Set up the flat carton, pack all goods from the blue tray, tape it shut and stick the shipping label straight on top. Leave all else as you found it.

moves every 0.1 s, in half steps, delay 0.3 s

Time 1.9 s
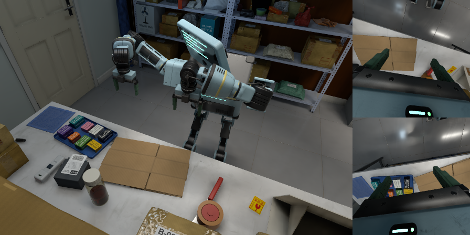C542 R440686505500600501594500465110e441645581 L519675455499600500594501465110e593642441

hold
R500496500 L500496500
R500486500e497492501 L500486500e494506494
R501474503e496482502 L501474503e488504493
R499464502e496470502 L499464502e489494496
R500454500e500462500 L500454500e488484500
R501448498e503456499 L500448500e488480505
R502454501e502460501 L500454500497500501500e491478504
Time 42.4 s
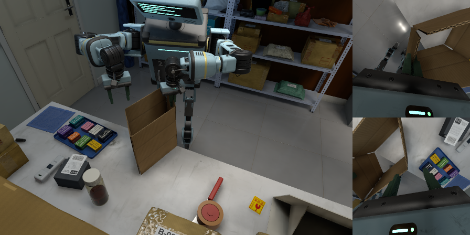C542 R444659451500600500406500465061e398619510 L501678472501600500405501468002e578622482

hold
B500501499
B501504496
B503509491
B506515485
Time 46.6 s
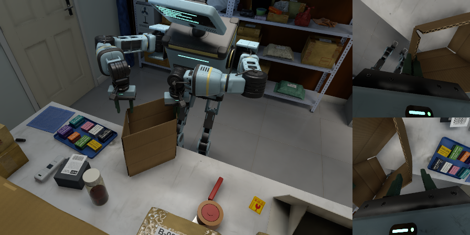C542 R449675449500600500400500497048e417627519 L507682455500600500400500495002e583625440

hold
hold
R499500498500500500491
R499500498
hold
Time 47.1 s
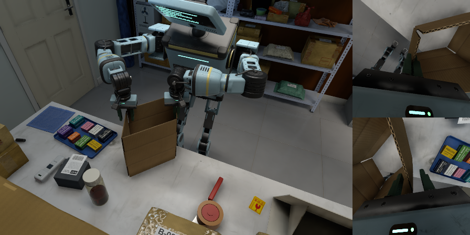C542 R449685449500600500400500497043e416632519 L507682455500600500400500495002e583625440

R500500500500500500491
hold
R500500500500500500491
hold
R499500498500500500493
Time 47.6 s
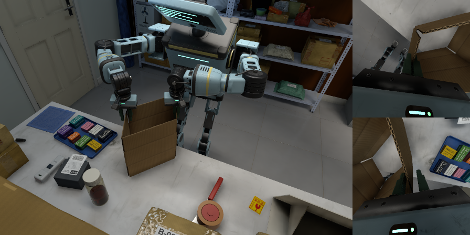C542 R449685449500600500400500497025e416632519 L507682455500600500400500495002e583625440

hold
R500500500500500500496
hold
R502500499500500500497
hold
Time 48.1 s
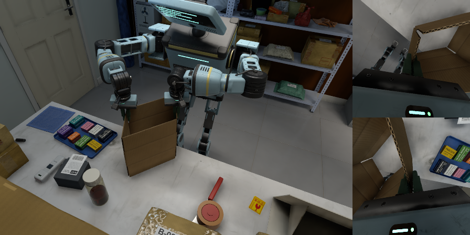C542 R449685449500600500400500497009e416632519 L507682455500600500400500495002e583625440

hold
hold
hold
R489494498500488500500 L503500498501486502500
R479490497500474500500 L505496497500472500500
R475492495500468500500 L507494496500464500500
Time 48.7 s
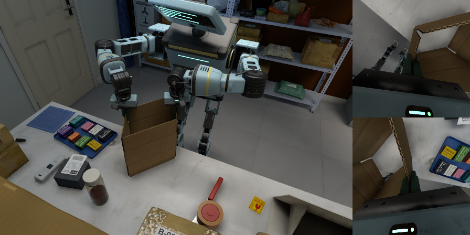C542 R449685449500600500400500497002e416632519 L507682455500600500400500495002e583625440

R475494495500468500500 L505494497502464499500
R475498495500468500500 L506498498502464499500e504488502
R478502493500468500500 L506502498500464500500
R477506491500468500500 L506506498500464500500
R480512492500470500500 L506510498500466500500
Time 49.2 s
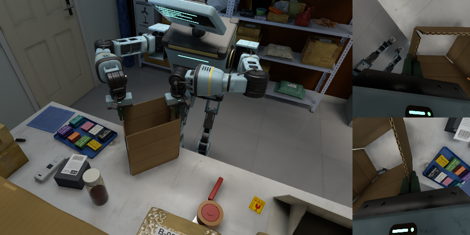C542 R444684448500600500404500472002e415632520 L508682454500600501405500470002e584624440

R487508494500482500500 L503508498499478498500
hold
hold
R500502500501500502500
hold
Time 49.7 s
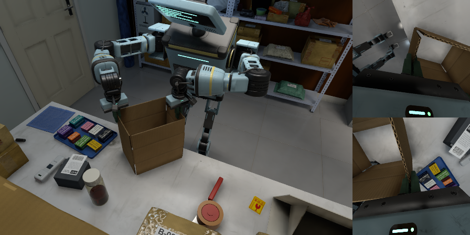C542 R439685446501600500414500450002e415633520 L509682454500600500415500448003e585623440

L500500500500498500500
hold
hold
hold
R501500502500500500514 L500500500500500500514
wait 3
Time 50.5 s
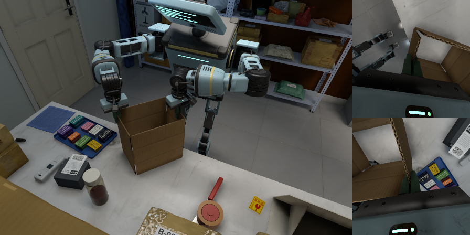C542 R439685446500600500414500449002e415633520 L509682454500600501415500448003e585623440

R499500498502500499517 L500500500500500500517
hold
R500500500
hold
hold
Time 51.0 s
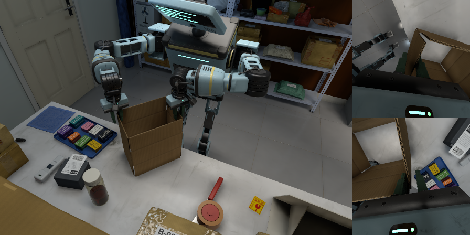C542 R439685446500600500414500449030e415633520 L509682454500600501415500448030e585623440

R504490499500504500500 L487496516498502504500
R511480498500506500500 L471490539496506508503
R516474499500506500500 L460482551492510510500
R518476502502506499513 L457478548493510512514
R534482511505504489500 L451482523490506521500e481484508
R551492522508502480527 L442490493483504533508
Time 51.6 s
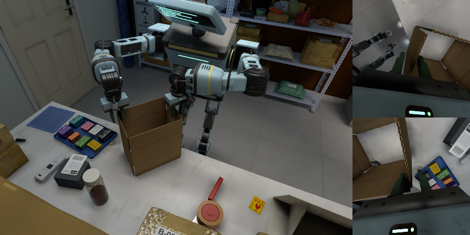C542 R440682446500600500412500452033e416631519 L505681459496600498413496450037e581621441

R562502531512502475500 L440500475479502541500
R566510533513500477525 L445510472479500541500
R566522533510498483500 L457526476481500539497
R563532533506498491524 L469540482481500537491
R558542529499500503500 L487550492483498533500
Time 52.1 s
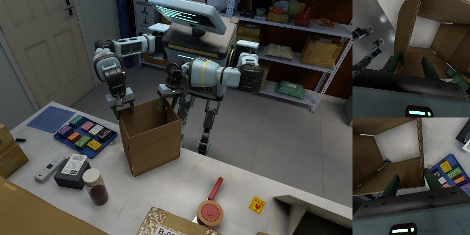C542 R450679450512599506412513455065e416632519 L493678461474596487415471456059e579620442

R550550524494500513509 L504554499484498530491
R542552520490498521500 L517554508488500522500
R534554515488498525500 L526552514493500514491
R520546508491500518500 L526544514497500507500
R509534503e504504495 L519530511498500501491
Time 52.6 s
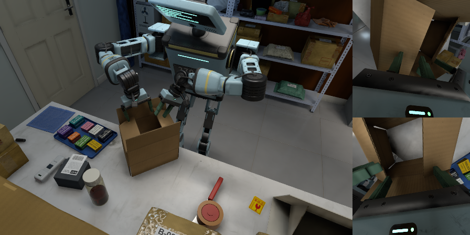C542 R466688459511599506411512455110e416636518 L487686458444578471431437464039e586631438

R500522500 L513516506
L507510503502500499491
hold
L502504499501500497496
hold
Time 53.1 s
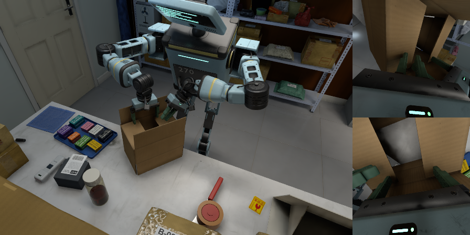C542 R470695460500600500411500455109e418636517 L491693461440573469435432467020e588637438

L501504497501500497497
L502502496
L517472496508494487500
R501514502 L537436497515490473500e509464503
R501516502 L546416486524492464500e527470501
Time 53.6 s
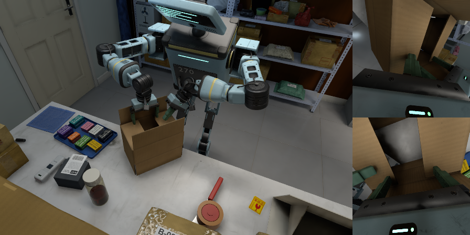C542 R470695460500600500411500455110e418636517 L492693461440574470434433467000e589637437

L549420458533498463500e537476502
L543426431541502468500e540474502
L537432412546506472500
L527442407547508476500
L509468412542506484500
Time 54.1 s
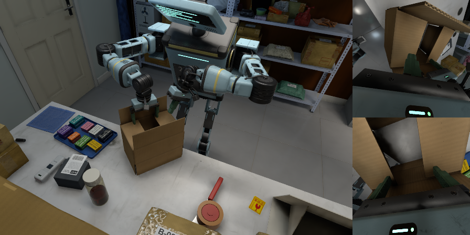C542 R470695460500600500411500455109e418636517 L500678457460590481423456454000e594629438

L493492418535506488500
L482506423532504493500
L472516432527502497500
L464528442523502502500
L456540455518500505500
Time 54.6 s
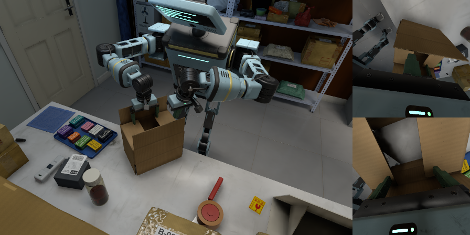C542 R470695460500600501411500455109e418636517 L505666434478595520415491448000e591629438

L448546470513500506500
L457532497508500504500
L468514521502498503500e486504504
L475506534502498503500e503502501
L476508540508500504500e503510501
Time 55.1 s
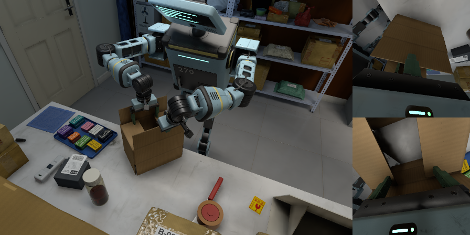C542 R470695460500600501411500455109e418636517 L495673421477589540414501450000e571636441

L475516541512500507500
L475522538512500507500
L481534532509500506500
L485544524505500504500
L491554516500500500500
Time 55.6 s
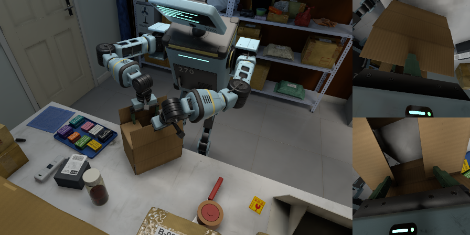C542 R469695460500600501411500455109e418636517 L488676429474585545414500449000e569639442

L492560510492500496500
L495556511487500492500
L492544510487500492500
L494528506491500494500e494498502
hold
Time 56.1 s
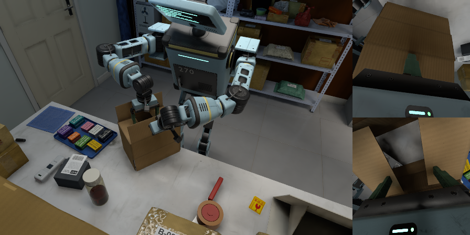C542 R470696461500600501411500455109e418636517 L485688434473584546414500449000e570646442

hold
hold
L507484493501500502500
L517464486505500504500
R499506498 L528444491514496510500
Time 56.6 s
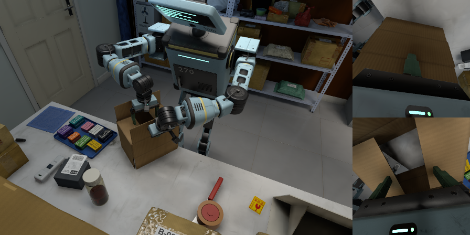C542 R470696461500600501411500455109e418637517 L484694435476588541414501449000e569647442

R499508498 L532434508524492515500
L528434517526490517500
L519444521522492514500e548500489
L503468527517496510500e526502495
R498508501 L488492529512498507500
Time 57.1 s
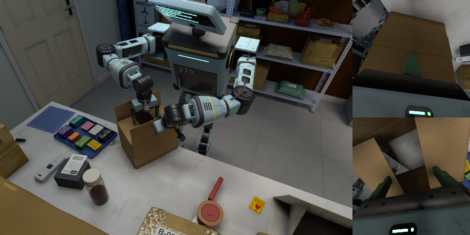C542 R470696460500600500411500455109e418637517 L489683434469582548416500446000e576646440

L481506532512500507500
L480512531514500510500
L486508519510500508500
hold
hold
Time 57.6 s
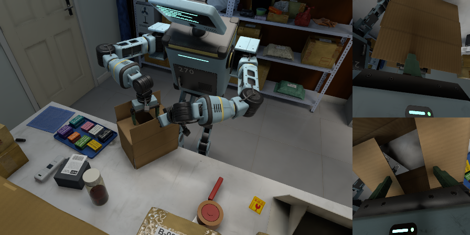C542 R470697460500600500411500455109e417637517 L489676442459570559418500443000e583649439

hold
L490510514508500504500
L482518527513500508500
L477520534513500508500
L477518534509500506500
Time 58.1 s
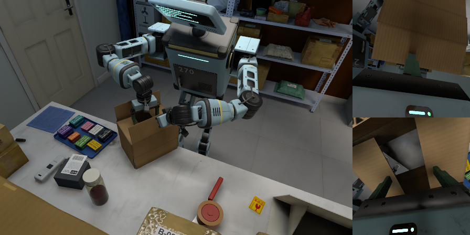C542 R470697461500600500411500455109e417637517 L488677444457565562418500443000e583651439

L480526528
L485536520
L491548511500500500500e498518504
L496556505
L502554499
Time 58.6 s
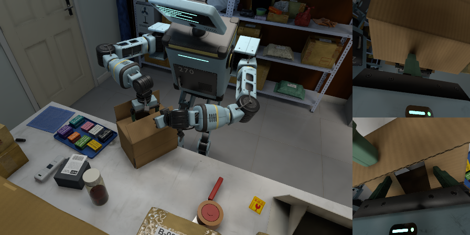C542 R470697461500600501411500455109e417637517 L484681450453558567418500443000e582657440

L502546496
L502542496
hold
hold
hold
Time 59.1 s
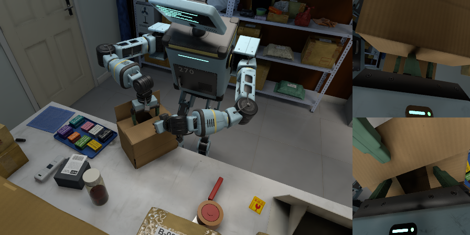C542 R470697461500600500411500454109e417637517 L483691451453557567418500443000e582662441

R483458521500488500491
R466414542497478499500 L502514499
R462388547488478493491
R470390542478482486500
R471414539466490475491
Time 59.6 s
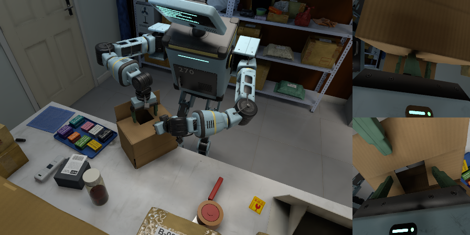C542 R468691463500600500414500449100e416636518 L483691451453557567418500442000e582663441

R467444541456496467500 L501516497
R462484544454500464491e448538663
R466518542458500466500
R481540522470500477491
R499548498482500488500
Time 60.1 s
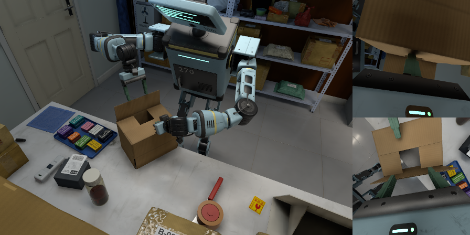C542 R459669475520594471420499440078e402632545 L483691451453557567418500442000e582663441

R515532476491500494491
R524514464
R530510458502500499491
R532516454
R530528456500500500491
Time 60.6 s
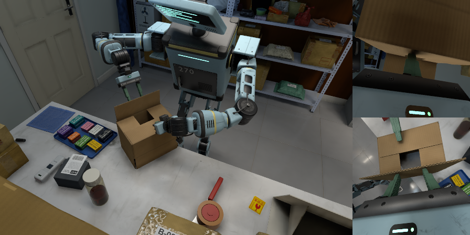C542 R458677477534581453420499440058e398640568 L483691451453557567418500442000e582662441

R530540458e510508447
R526548463502500503491
R522554468506500506500
R515554476509500506491
R509546484509502506500
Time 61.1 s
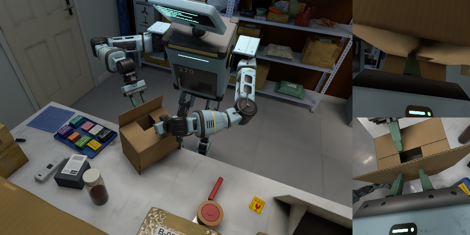C542 R466684466534582454420500440033e399642553 L483691451453557567418500443000e582662441

R504528492506502506491
hold
R503500498500500500494
hold
R501500497499500498497 L498502501
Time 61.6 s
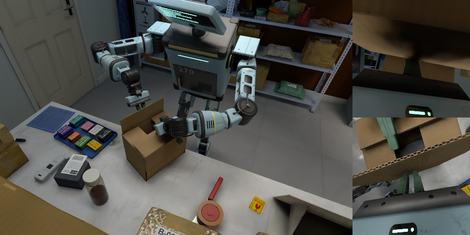C542 R468695462529587460420500441012e402646543 L483692451453558567418500442000e582663441

R497500502 L502478499
R496500508 L506450494
R502502518 L517430482e512460489
R513506523 L524426472501498497510e517454489
R517508522500498500500 L524440467502486489509
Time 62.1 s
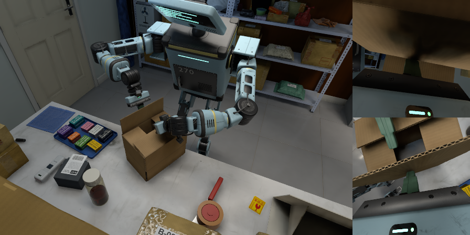C542 R468695462530587460420500440000e402646543 L484689451453558567418500442000e582662441

R516510520 L521464467507472478512
R514506514500496500500 L515484466510458469500
R512504511500496500500 L511498466512450461523
R514504510500494500500 L511506466513446458500e518462495
R512506511500494500500 L511506466514444457512e514458496
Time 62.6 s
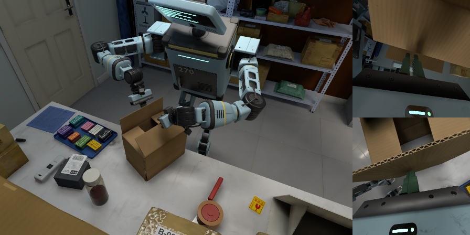C542 R471697468530587460420500440000e402647545 L489674443451562562428511432016e587652438

R512506511500494500500 L513508465513444455500
R512506511500496500500 L514510467513444455512
R514502510500496500500 L512504468513444458500
R514504510500494500500 L515506468513444458512
R512506511500494500500 L516506470514444457500e483456504
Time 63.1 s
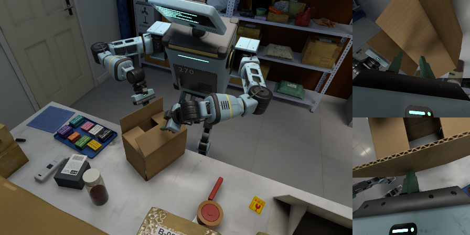C542 R475698470532586461423500436000e402648545 L492676434451575545480540411050e591642437

R512506511500494500500 L516508470513446455511
R511504509 L514508471511448459500
R510504508500496500500 L510518479510454464500
R508502504 L501532494506470477500
R504500502 L489550509504486488500
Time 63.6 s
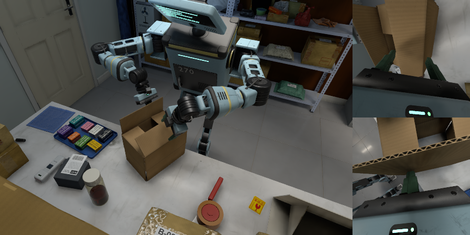C542 R478699473534586463427500432000e402648545 L496677426464587533542546422079e588632438

L483556518
L480552521
L483550518e488518501
L487552513e491520501
L494548509e493520500
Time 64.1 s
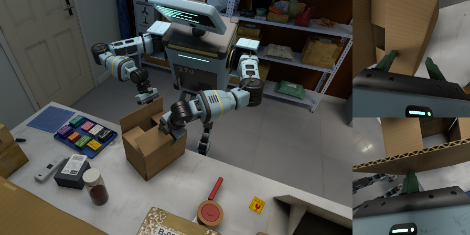C542 R480699474534586463428499431000e402648545 L495687426471591531563542434080e582634439

L496544505e496518501
L499528503
hold
hold
hold
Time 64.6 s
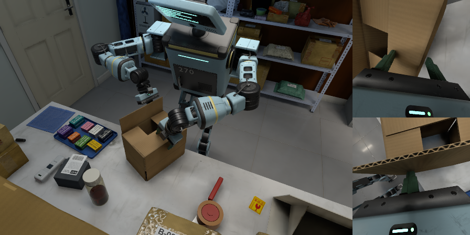C542 R480699474534586463428499431000e402649544 L492698429470590531562543435080e580638439

hold
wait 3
R506502501500506500500 L496516505497508495497
R512502507500512500500e503496493 L491514508497514495495
R516500509500516500500 L488516511498516497500
R517500508500516500500 L487516513498518497500
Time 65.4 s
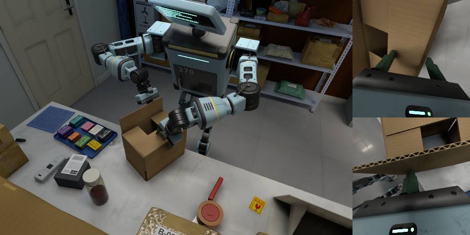C542 R480699474534586463427499431000e402649544 L492698429470590532562544435080e580639439

R520502508499516498500 L487516516498520497500
R519500507499516498500 L486516514497518495500
R517500508499516498500 L486516514497518495500
R516500506499516498500 L487516513498518497500
R511500502499512498500 L491516511
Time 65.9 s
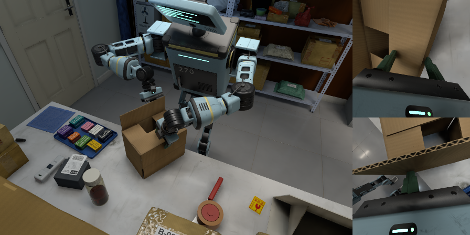C542 R484699478528587459418499442000e403649542 L489697431474590536551544426075e575640440

hold
L496516505496502498500
hold
R499498496
R489484502
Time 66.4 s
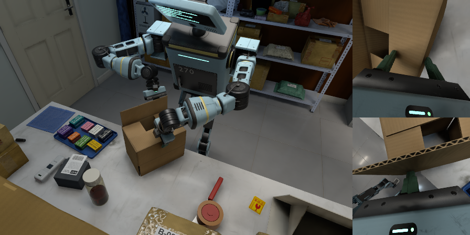C542 R486699480524587457413500451000e404650539 L487697432478590538545544422075e570641441

R474466505497498499500
R456452491496496498500
R445444472494496494500e481464551
R438440462494496494500
R440440461492496496500
R449448460493496497500
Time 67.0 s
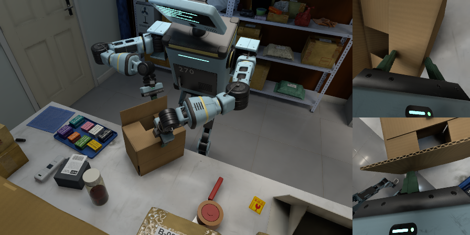C542 R481693480526586456414499449000e402647545 L487698433478590538544544422076e570641441

R462456461496496498500
R487476463
R508494466499500498500
R518506466
R518508469
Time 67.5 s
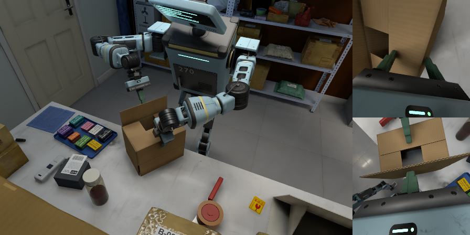C542 R467678469530582452416500446000e399640553 L487698433478590538544544422076e570641441

R513508479
hold
hold
hold
R507512486
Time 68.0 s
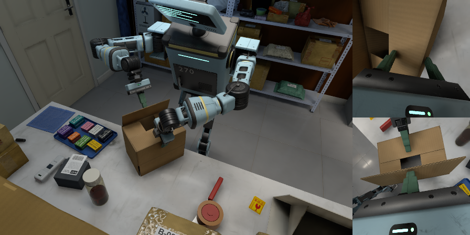C542 R470678462531582452416500446000e402641545 L487697433478590538544544422075e570641441

R514522474500498500500
R518530466e513506465
R520534465
R520538465501500502500
R519538463504500502500
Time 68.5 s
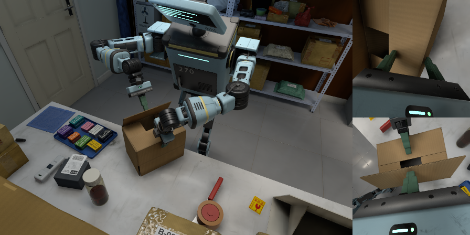C542 R473681458532582452416500445000e403642541 L487697433478590538544544422075e570641441

R517538467505500504500
R515538473506500506500
R510542483508500504500
R504542492508500504500
R501532497
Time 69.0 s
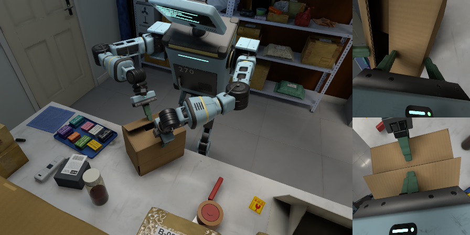C542 R477688451530584454416499445000e407644533 L487697433478590538545544422075e570641441

hold
hold
R495486503 L502492496
R492458510 L506466491
R490422517e492456513 L510426483
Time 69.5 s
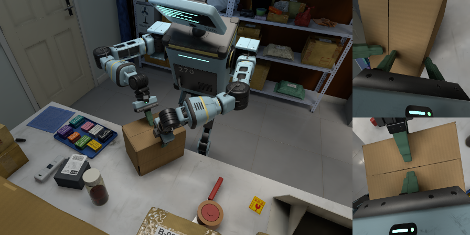C542 R478694450527586457416499445000e409646528 L487697433478590538545544422075e570641441

R489404519502498503510e493444512 L519404482e512444499
R493406514503486508507 L537406487496500501500e538438496
R497426507503474515506 L560424493491498501503e573446490
R504454495503458522500 L587452500487496502500
R510476486506446527513 L607472505483496504500
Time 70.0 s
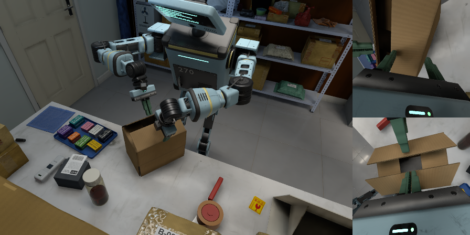C542 R476677453527587458417499444010e408638531 L490682430479591536545542421075e572634441

R517488474507438529500 L622482510482496505500
R521492467506436530507 L628486511482496505504e647482515
R525496459503434527500 L629488512482496505500e643488527
R527496453505432526507 L627490514482496505500e639498539
R529500449507430524500 L630492514481496503500e638506552
